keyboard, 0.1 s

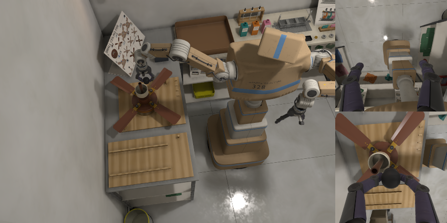R -230 1436 962, 1 100 0, 100 -1 1, 29, tips 0 -24 145, 0 22 146. L 611 1464 669, 0 100 0, -99 0 -11, 126, tips 0 75 146, 0 -74 147. Base. Camera 1754, -6 89 45, 100 7 0

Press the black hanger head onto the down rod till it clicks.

R> a13 f1 q2 x15
